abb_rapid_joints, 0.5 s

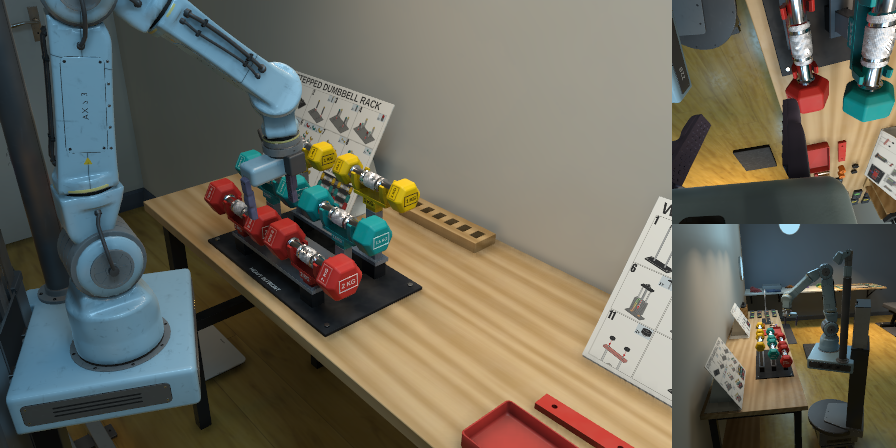R joints -20 0 -8 131 -11 51 63, 379 71 252, 8 4 -100, 91 41 9, 72. Torso joints 512. Base. Camera 234 -951 745, 19 86 -47, 97 -23 -2
MoveAbsJ [-20.0,0.5,-8.4,131.0,-11.0,50.7,62.5], vmax, fine, tool0;
g_MoveTo 71.6;
Set_torso [512.2];
Set_base [0.0,0.0,0.0];

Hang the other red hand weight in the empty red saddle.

Stop;
